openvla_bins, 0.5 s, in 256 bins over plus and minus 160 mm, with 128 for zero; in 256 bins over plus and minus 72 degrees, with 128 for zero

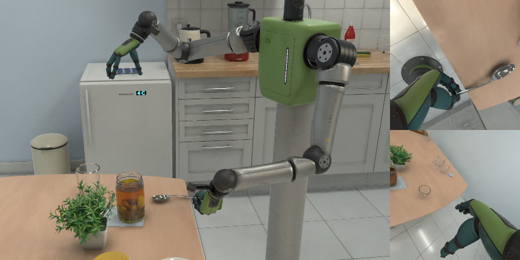R -265 -215 1752, -1 94 34, -85 17 -49, 96, tips 15 -12 123, 21 106 124, 4 106 125, -13 107 122, -28 104 102. L 8 238 1595, -36 -12 92, 0 -99 -13, 0, tips 15 -41 123, 24 -52 124, 7 -53 125, -9 -40 58, -21 -40 52. Camera 771, 1 -94 -34

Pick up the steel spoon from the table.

128 128 128 128 128 128 255 128 128 128 128 128 128 128 128 128 128 128 128 128 128 128 116 86 105 114 138 132 0 128 128 128 128 128 128 128 128 128 127 127 128 127 127 127
